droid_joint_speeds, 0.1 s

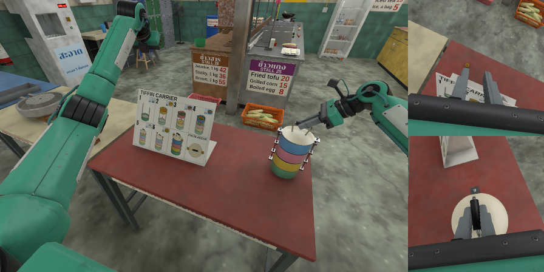R joints 77 31 -62 65 -75 76 -53, 769 -149 258, 11 68 -72, 99 -15 0, 14. L joints 84 34 -32 53 -142 90 10, 841 502 426, 59 12 -80, 20 -98 0, 25. Torso joints 592. Base. Camera 138 28 644, 73 25 -63, 32 -95 0

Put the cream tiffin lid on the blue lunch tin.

[0.00, 0.00, 0.00, 0.00, 0.00, 0.00, 0.00, 0.99, 0.00, 0.00, 0.00, 0.00, 0.00, 0.00, 0.00, 0.77, 0.000, 0.000, 0.000, 0.00]
